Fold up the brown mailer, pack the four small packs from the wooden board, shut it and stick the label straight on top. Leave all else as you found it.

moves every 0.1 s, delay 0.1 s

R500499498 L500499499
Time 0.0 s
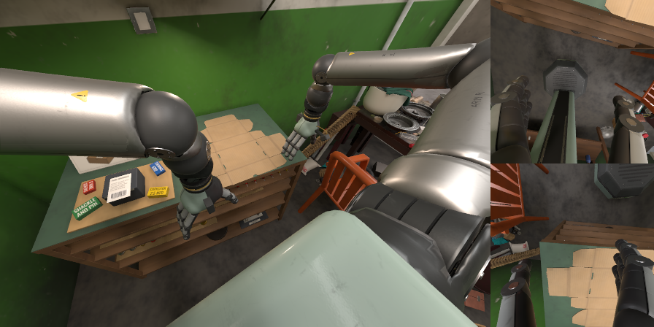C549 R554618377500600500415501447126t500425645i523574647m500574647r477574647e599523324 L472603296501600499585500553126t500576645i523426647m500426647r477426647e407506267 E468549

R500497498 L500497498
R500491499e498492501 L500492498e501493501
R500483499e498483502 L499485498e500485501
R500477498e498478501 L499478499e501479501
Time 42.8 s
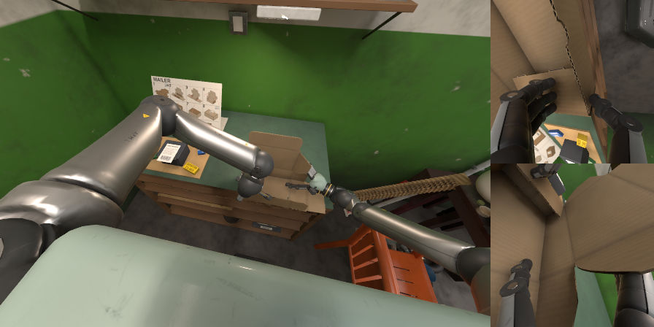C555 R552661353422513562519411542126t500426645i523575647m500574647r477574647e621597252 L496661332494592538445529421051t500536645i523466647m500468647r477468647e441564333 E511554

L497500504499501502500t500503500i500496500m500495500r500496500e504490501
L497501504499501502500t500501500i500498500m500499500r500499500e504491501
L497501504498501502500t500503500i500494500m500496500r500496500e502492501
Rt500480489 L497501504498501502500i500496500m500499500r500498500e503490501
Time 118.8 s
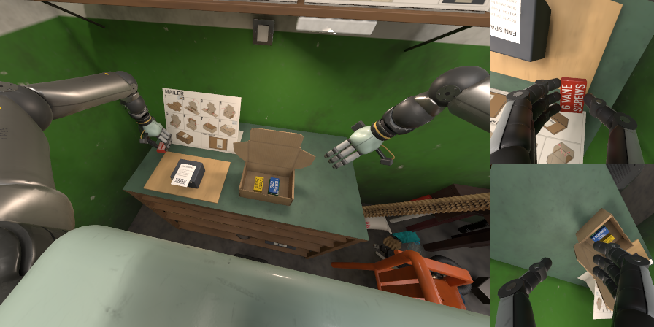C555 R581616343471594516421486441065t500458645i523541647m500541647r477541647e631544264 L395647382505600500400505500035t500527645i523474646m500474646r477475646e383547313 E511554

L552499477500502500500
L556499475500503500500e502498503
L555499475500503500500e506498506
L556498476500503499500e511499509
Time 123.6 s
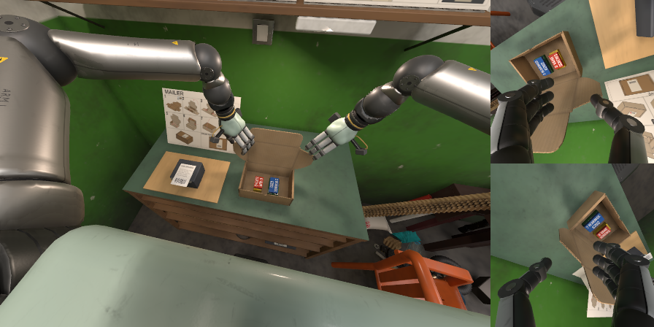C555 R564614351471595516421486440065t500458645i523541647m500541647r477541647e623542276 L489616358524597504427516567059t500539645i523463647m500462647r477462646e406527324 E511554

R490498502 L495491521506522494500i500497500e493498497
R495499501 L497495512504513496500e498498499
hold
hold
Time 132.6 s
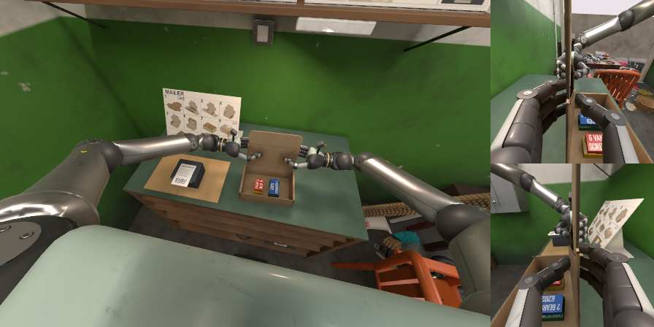C555 R539636357402509517516497599006t500490642i523514646m500513645r477513645e615589271 L510634361598509484483503401006t500511643i523487646m500487646r477488646e397584314 E511554

Rt500512495i500491497m500492497 Lt500494498i500504499m500504499r500502499
R500501499t500513494i500490497m500491497r500492498 Lt500496499m500503499
R500503499t500514493r500492497 Li500503499r500501499
R500504499t500515493i500489496m500490496r500491497 Lt500497499m500502499
R500505498 Lt500498499
R500506498t500517492i500488495m500489496r500491496 Li500502499r500501500
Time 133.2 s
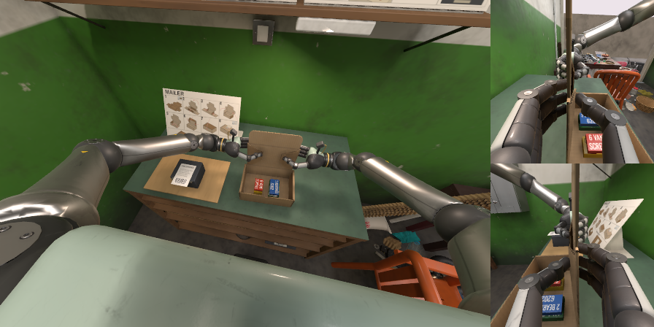C555 R539636357402509517516497599005t500490643i523513646m500512646r477512645e614589272 L510634362598509484483503401007t500512644i523486646m500487646r477488646e397584314 E511554

Lt500497499
Rt500518491i500487495m500488496r500490496 Lt500495499i500503499
Lt500494498r500502499
Rt500519490m500488495r500489496 Lt500495498
Lt500498500i500501500m500501500r500501500
L499501500t500501500i500501500m500501500r500500501
L494501500499500501500i500499500m500499500r500499500
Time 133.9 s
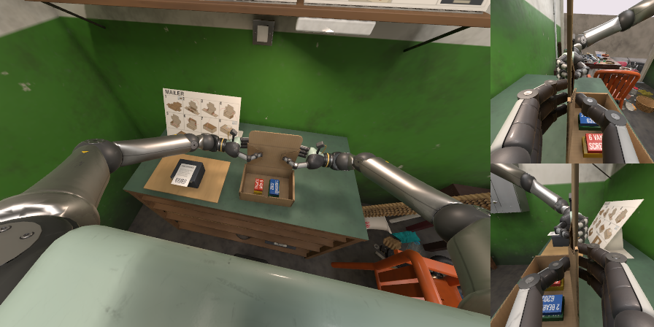C555 R539636358402508516516496599005t500490643i523513646m500512646r477511645e614589272 L510634362598509484483503401008t500513644i523486646m500487646r477487646e397584314 E511554

L487500500499500502500t500499500i500501500m500501500r500501500
L479498500499500503500t500499500i500500499m500500499r500500499
L472498499499500502500t500499499
L468498501499500501500t500503499i500497499m500497499r500497499
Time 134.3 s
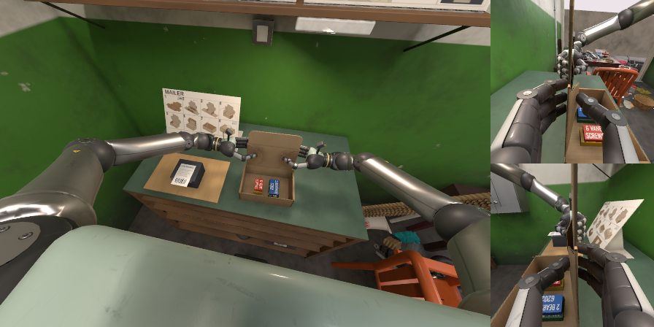C555 R539636357402508516516496599005t500490643i523512646m500512646r477511645e614589272 L503634362598512484484501401012t500514645i523485647m500485646r477485646e393582313 E511554

R500505499 L467497505499500502500t500502499i500500499m500501499r500501499
L473488514501500507500t500505499i500497499m500498499r500499499
L485476524502500513500t500503500i500499500m500499500r500499500
L500465532503500518500t500506501i500495501m500495501r500495501
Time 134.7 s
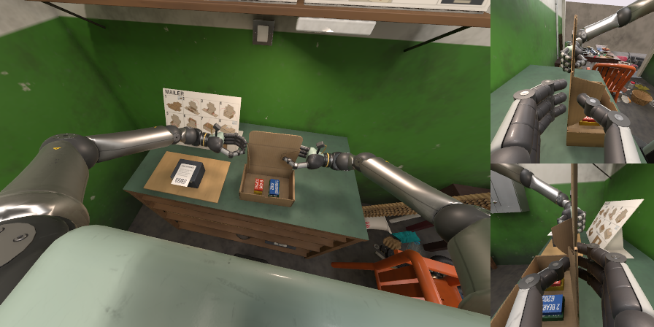C555 R539636357402509516516496599005t500490643i523512646m500512646r477511645e615589272 L491630366597519484484500401017t500517644i523482646m500483645r477484646e388577311 E511554

L510460534504500523500t500503501i500498501m500497501r500497501e518446526
L525463524504501522500t500506501i500495501m500494501r500494501e528450527
L540470512503500518500t500502500i500499500m500498500r500498500e533463523
L550481500502500514500t500505500i500496500m500496500r500496500e537475519
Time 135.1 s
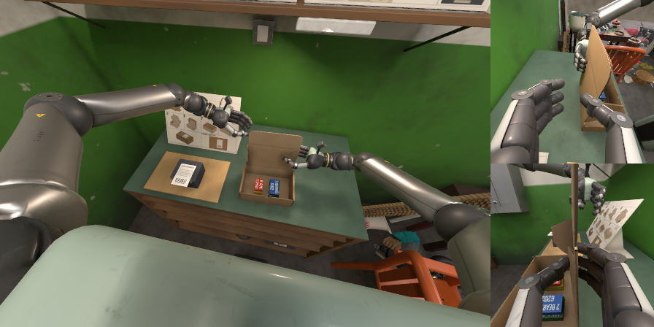C555 R539636357402508516516497599005t500490643i523512646m500512646r477511645e614589272 L498616378587548486484500401026t500522645i523479647m500478647r477479647e393557321 E511554

L556484494503500512500t500501500i500499500m500499500r500499500e540479519
L552486488502500510500t500504500i500496500m500496500r500496500
L545487482501500508500t500502500i500499500m500499500r500499500
L529490476501500504500t500506500i500496500m500496500r500496500
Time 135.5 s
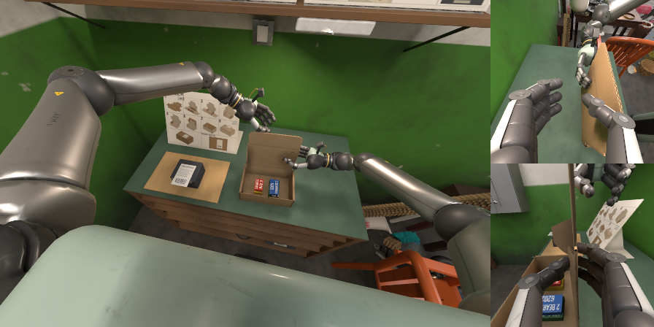C555 R539637357402508516516496599005t500490643i523512646m500512646r477511645e614589272 L520609375577562487483499401032t500525645i523476647m500475647r477476647e409547328 E511554

L514493470501500501500t500502500i500499500m500499500r500499500
L502499466t500505500i500496500m500496500r500496500
L497506464t500503501i500499500m500499500r500499500e484504494
L495514468t500508501i500496500m500496500r500496500e484506496
